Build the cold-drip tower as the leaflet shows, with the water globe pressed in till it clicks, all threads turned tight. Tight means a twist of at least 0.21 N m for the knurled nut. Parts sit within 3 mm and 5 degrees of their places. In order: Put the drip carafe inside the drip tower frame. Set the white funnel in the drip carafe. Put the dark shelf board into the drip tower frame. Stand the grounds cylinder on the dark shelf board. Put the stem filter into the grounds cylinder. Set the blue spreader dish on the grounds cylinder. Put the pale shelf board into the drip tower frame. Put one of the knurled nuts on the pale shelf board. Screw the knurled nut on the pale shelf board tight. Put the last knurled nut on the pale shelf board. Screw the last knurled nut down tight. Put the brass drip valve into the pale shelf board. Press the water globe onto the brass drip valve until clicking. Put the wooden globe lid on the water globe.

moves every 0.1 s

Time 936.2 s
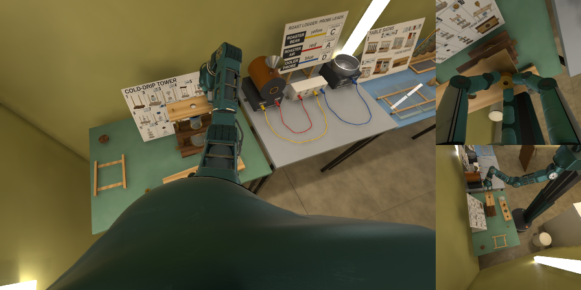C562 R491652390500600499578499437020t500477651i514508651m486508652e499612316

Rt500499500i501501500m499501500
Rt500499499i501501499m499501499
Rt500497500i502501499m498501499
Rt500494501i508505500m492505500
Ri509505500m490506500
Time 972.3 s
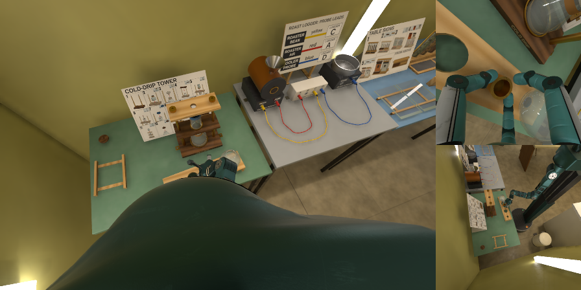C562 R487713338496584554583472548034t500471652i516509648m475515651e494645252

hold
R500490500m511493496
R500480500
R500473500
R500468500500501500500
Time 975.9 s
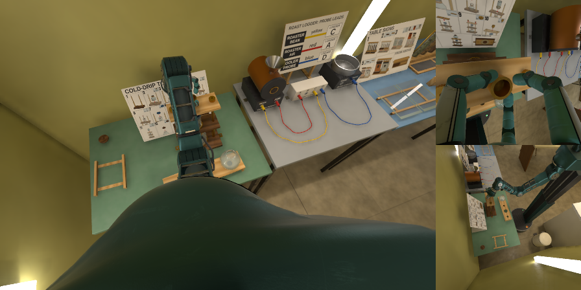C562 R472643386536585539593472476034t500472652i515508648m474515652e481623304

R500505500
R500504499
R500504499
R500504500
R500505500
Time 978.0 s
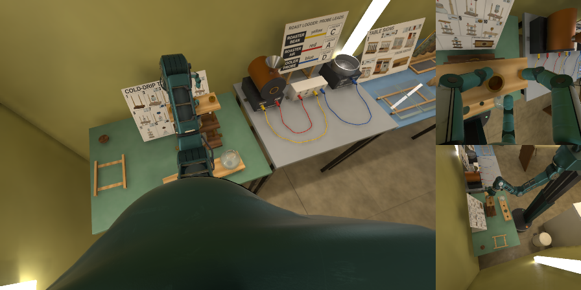C562 R472639386536584541593472475057t500463652i530517652m467519652e481623304

R500500500i503502501
R500499500500500501500t500497500i504502501m498501500
R501495499501502503500t500491500i508505501m493504500
R502490498502504505500t500486500i512507500m488507500
R504486495504506509500t500483500i515509500m485509500
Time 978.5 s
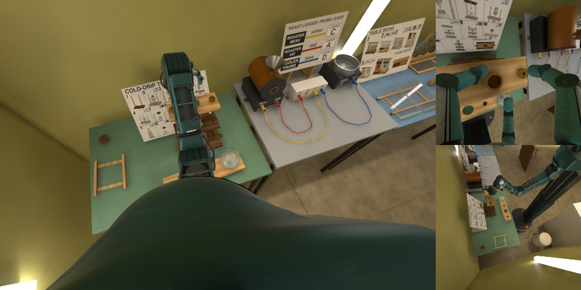C562 R473636385533585542593478471078t500452653i540523653m460523652e481623304

R506486492504508512500t500483500i516509500m484509500
R510490487504509513500t500482500i517510500m484509500
R514496483503510514500t500484500i515509500m485509500
R518504477502511514500
R521510474502511513500
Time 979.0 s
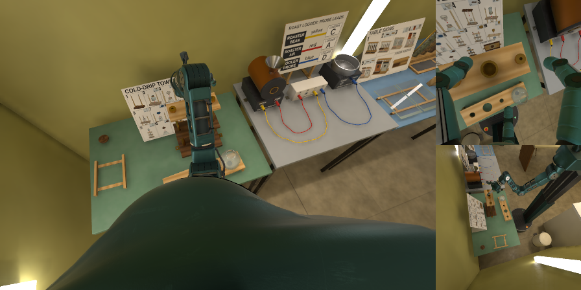C562 R479634376518589542588504453126t500428653i562536653m438536653e488629298

R523515472502511513500
R524519472502511513500
R525524473502512513500
R525527475502512513500
R525530476502512513500
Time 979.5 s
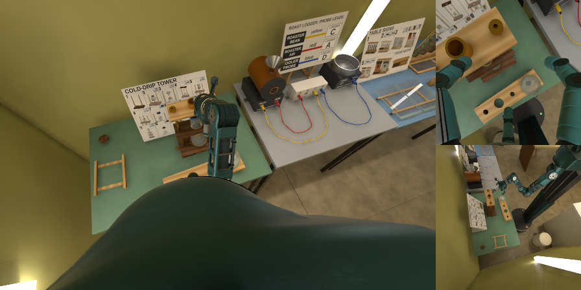C562 R492646361505590544572527436128t500428653i562536653m437536653e496640276

R525531477503512512500
R525533478503511512500
R525534480503511512500
R524536481503511513500
R522536482503510514500
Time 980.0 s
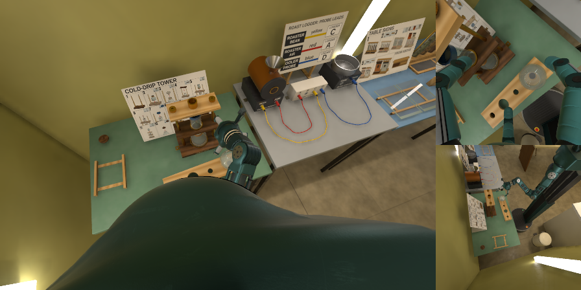C562 R504663351493587548550545426128t500428653i562536653m437536652e495645253

R520536484502510514500
R517536487500509513500
R511529492500507509500
R505521496500505506500
R501511498
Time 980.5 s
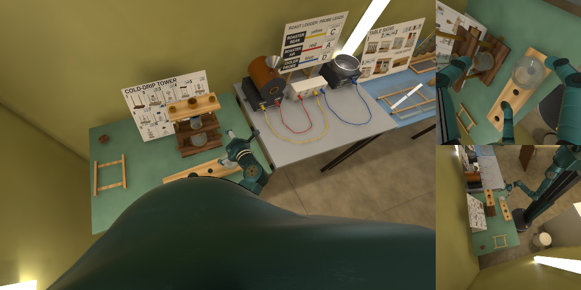C562 R512680345482584552528555421128t500428653i562536653m437536652e492645245

hold
R500500500499500500500
hold
hold
R501509500t500504500i499499500m502499500
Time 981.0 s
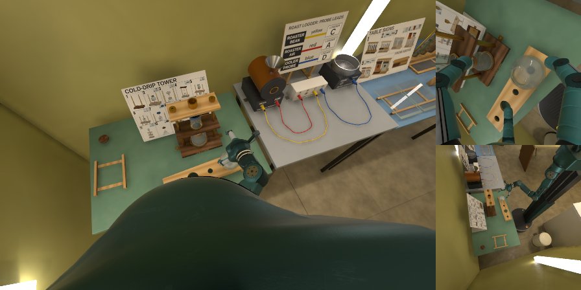C562 R512681345482584551528554421128t500428653i562536653m437536652e492645245

R501519499t500510500i494496500m507496500
R500527499t500512500i491495500m510494500
R500530500t500509500i491495500m510494500
R500532500t500505500i491495500m510494500
R500532500t500503500i490494500m510494500
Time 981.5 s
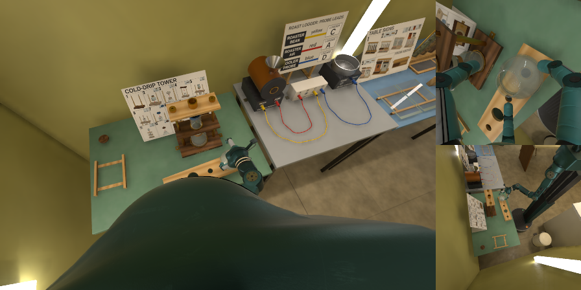C562 R512696345482584551528554421100t500441653i551529653m450529652e492645246

R500531500t500504500i490494500m510494500
R500528500t500506500i490494500m504497500
R500523499t500508500i501500500m501500500
R499520499t500508500m501500501
R498513501t500504500m501500501
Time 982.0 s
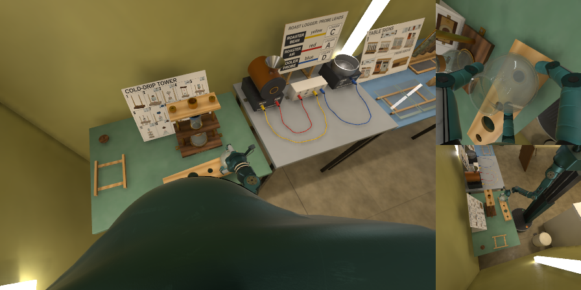C562 R512708345482584551528554421095t500447653i549528653m451528652e494645250

Ri496497500m504498500
Rt500509499i488493499m512493499
Rt500515498i482489498m519489498
R500501499t500521497i476486496m524486496
R500493500t500532493i463478490m537479490
